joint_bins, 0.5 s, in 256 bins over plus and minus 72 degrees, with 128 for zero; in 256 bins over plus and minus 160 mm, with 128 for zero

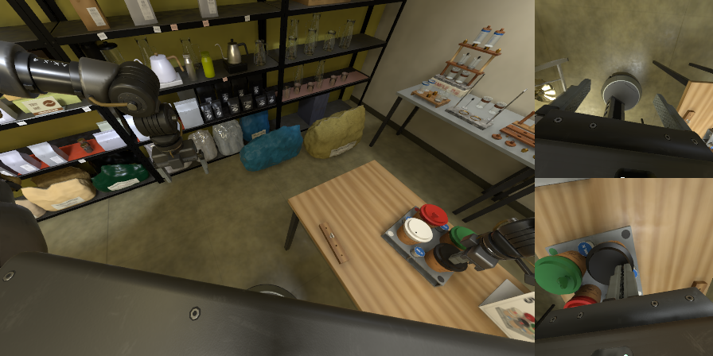R joints 76 81 -104 99 -63 -6 65, 359 -576 152, 0 0 -100, -67 74 0, 3. L joints 116 46 -126 121 -67 7 7, 450 330 312, 0 0 -100, 44 -90 0, 110. Torso joints 888. Base. Camera 123 11 776, 60 9 -80, 15 -99 0

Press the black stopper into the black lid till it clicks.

133 125 116 125 136 129 128 0 128 127 128 128 128 129 128 255 127 128 128 128
